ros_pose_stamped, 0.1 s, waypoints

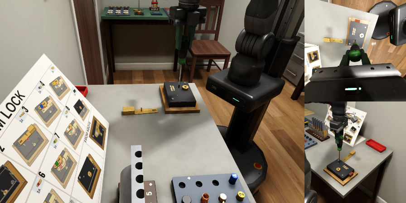R 444 -48 245, 0 1 -100, -97 25 0, 31. Base. Camera 942 434 489, -50 -65 -58, -81 59 3
pose: {position: {x: 0.4439, y: -0.0482, z: 0.2446}, orientation: {x: -0.614, y: 0.790, z: 0.003, w: 0.002}}
gripper: {position: 0.0312}
base: {forward: 0.0000, left: 0.0000, turn_left: 0.000}

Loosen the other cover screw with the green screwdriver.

pose: {position: {x: 0.4309, y: -0.0550, z: 0.2453}, orientation: {x: -0.416, y: 0.909, z: 0.003, w: 0.002}}
gripper: {position: 0.0215}
base: {forward: 0.0004, left: 0.0004, turn_left: 0.000}
